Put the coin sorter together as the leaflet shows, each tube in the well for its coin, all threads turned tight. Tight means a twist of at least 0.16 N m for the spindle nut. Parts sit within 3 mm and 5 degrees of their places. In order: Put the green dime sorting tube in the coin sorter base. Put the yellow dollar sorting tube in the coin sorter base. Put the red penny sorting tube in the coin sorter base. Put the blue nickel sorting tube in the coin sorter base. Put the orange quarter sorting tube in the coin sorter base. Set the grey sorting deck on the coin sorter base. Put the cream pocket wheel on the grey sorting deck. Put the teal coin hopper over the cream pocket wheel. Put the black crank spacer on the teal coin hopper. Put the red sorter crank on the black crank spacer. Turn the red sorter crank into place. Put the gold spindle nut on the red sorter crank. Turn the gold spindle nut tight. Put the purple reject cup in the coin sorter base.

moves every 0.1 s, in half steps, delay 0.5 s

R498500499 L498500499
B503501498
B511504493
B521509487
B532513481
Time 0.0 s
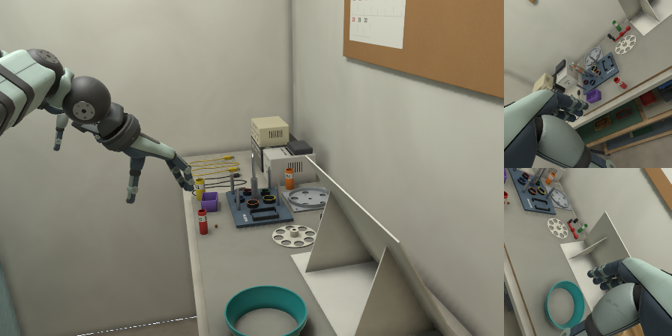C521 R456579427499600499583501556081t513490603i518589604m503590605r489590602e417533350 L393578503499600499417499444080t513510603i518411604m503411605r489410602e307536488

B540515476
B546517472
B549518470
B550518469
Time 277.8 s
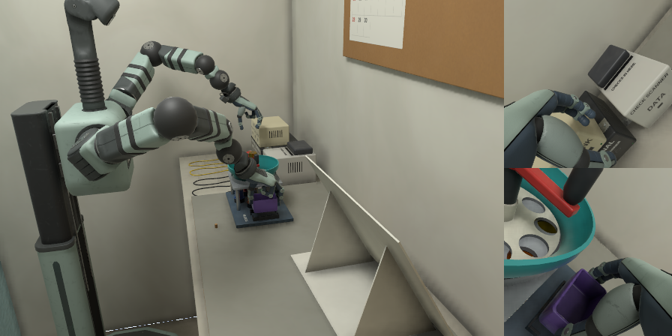C521 R502639544497598519598500519065t513501605i520580606m506579605r492536547e457559473 L493610646500600500402500483045t512490605i520432605m506432605r491466555e407543666

R497510495502500500500
R495504493
R495500493
hold
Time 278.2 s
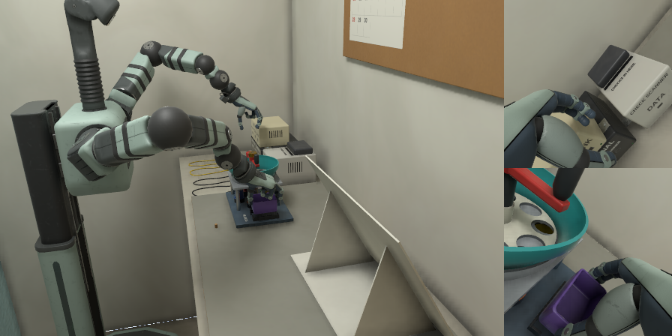C521 R502639543497596528598497519065t513501605i520580606m506579605r492536547e455563467 L493610646500600500402500483045t512490605i520432605m506432605r491466555e407543666

R500504500497500508500
R502504500496500513500
R502504500498500512500t502515500i499491501m499491499r500501500
hold
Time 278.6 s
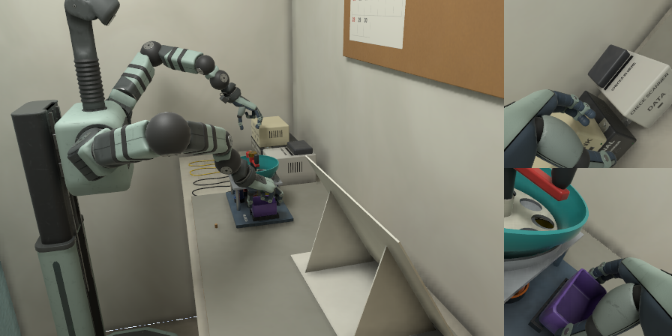C521 R502641542497596529598497519065t512502605i520580606m506580605r492536547e454565465 L493610646500600500402500483045t512490605i520432605m506432605r491466555e407543666

hold
hold
R498504502492500501500e508498514
R497506504486500500500
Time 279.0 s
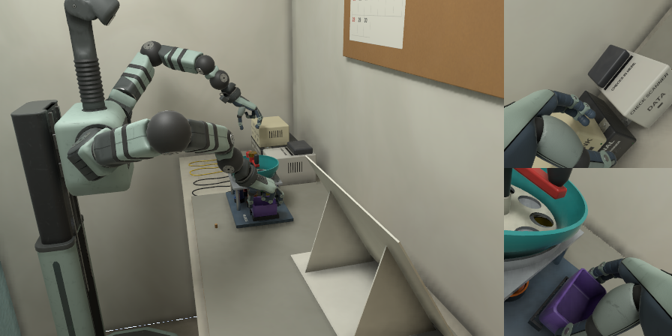C521 R502641542492596527598503519065t512502605i520580606m506580605r492536547e455564467 L493610646500600500402500483045t512490605i520432605m506432605r491466555e407543666

R497506508482500497500
R495504507482502497500
R495504503
R498506502496500499500
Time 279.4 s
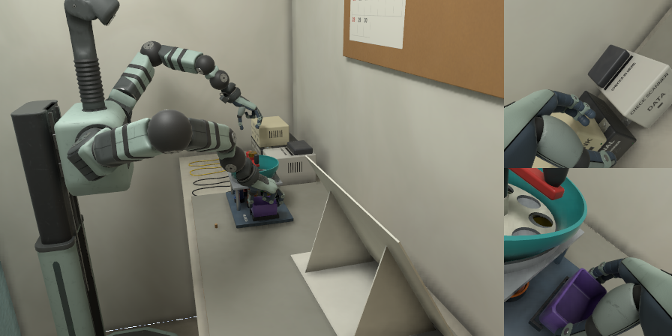C521 R502641542491596527598504519065t513502605i520580606m506579605r492537547e456563469 L493610646500600500402500483045t512490605i520432605m506432605r491466555e407543666

R498508500
R496508499
R496506499
hold
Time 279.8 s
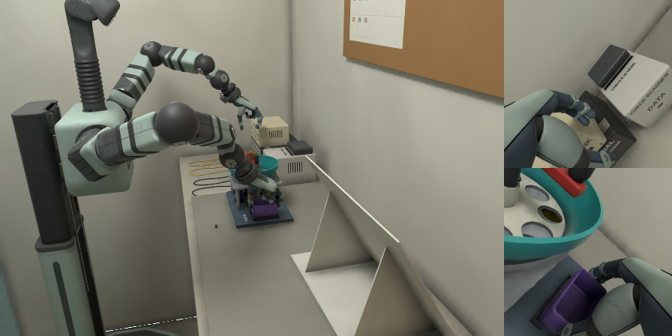C521 R502642543492599515598505519065t513502605i520580606m505580605r492537547e459560476 L493610646500600500402500483045t512490605i520432605m506432605r491466555e407543665

hold
Rt501508500i500496500m500496500
Rt500501500i500499500m500499500
Rt500499500i500501500m500501500
